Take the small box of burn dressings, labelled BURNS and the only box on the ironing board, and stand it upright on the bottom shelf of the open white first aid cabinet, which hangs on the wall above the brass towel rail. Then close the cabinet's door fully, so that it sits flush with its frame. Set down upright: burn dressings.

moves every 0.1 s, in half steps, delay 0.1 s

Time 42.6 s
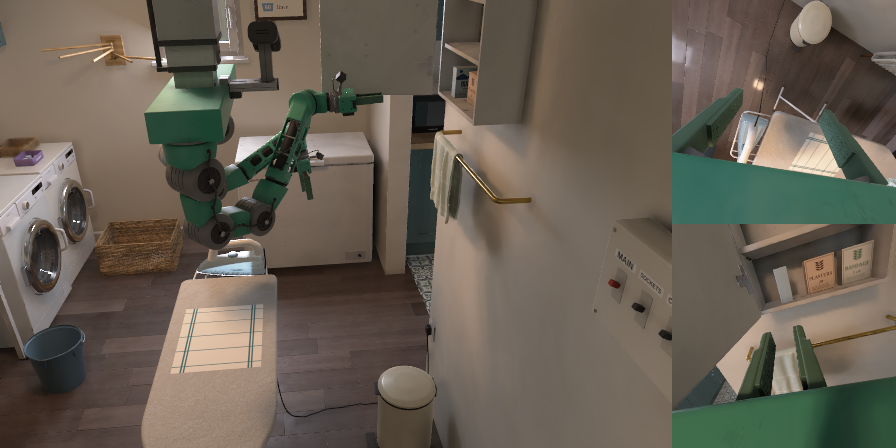C528 R534611667600492505505500400025e432688618 L469722739513599492523489403104e385693697

R389536526501510472489
R401534547500516470500
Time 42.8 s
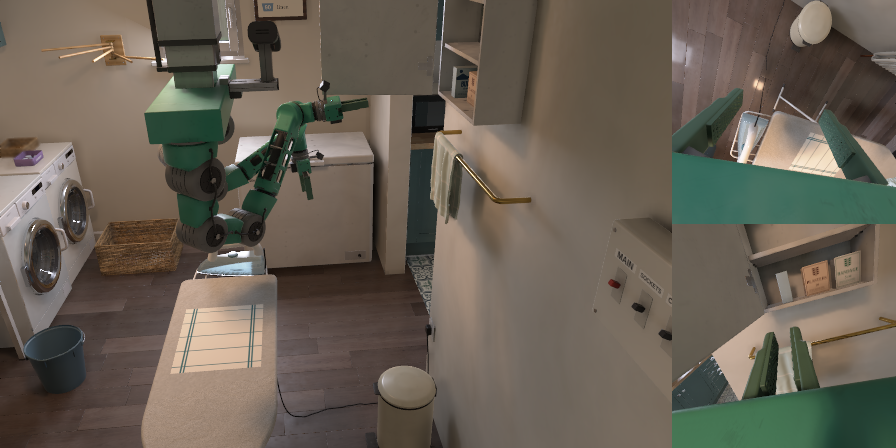C528 R524614668599483503503500400017e425695614 L469722739513599492523489403104e385693697

R414530568500520470488
R432524589499524473500
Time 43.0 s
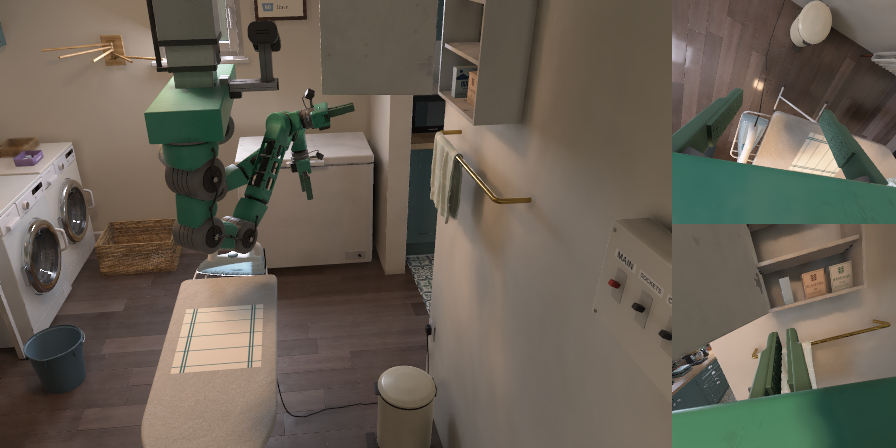C528 R514617672597475499499500400008e419699613 L469722739513599492523489403104e385693697

R447518604499524478500
R466510614499520482500
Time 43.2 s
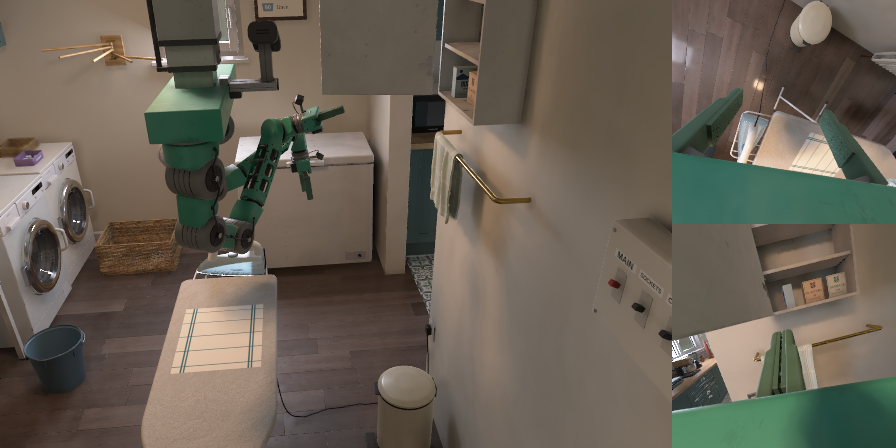C528 R507620679594466492492500400000e418700616 L469722739513599492523489403104e385693697

R485502618498512488500
R503478610499506494500
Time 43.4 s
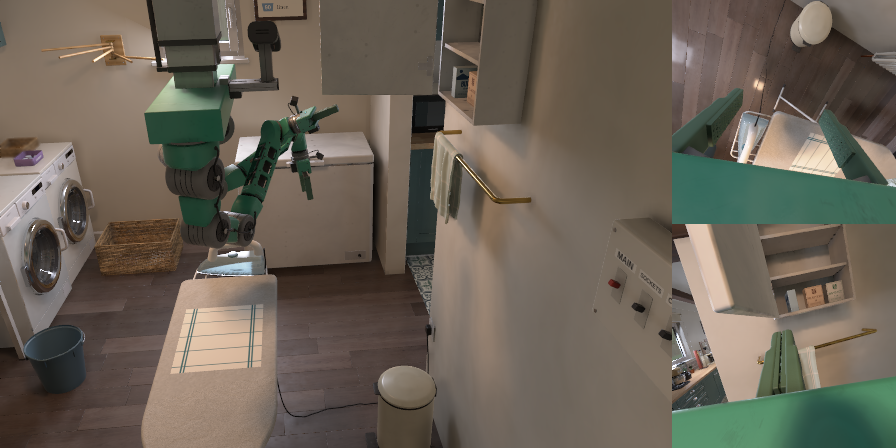C528 R503621690591461486485500401000e418697624 L469722739514599492523489403104e385693697

R512446594
R515420558
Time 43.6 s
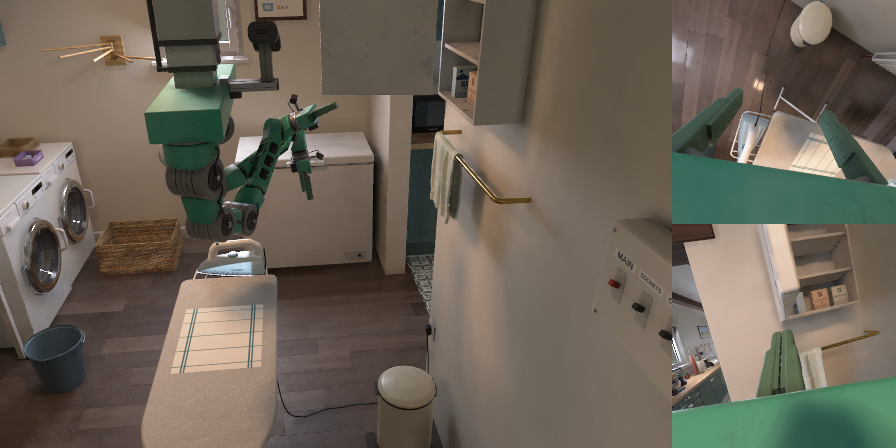C528 R503620701589458483482500402000e420692632 L469722739514599492523489403104e385693697

R513414525
R510424501
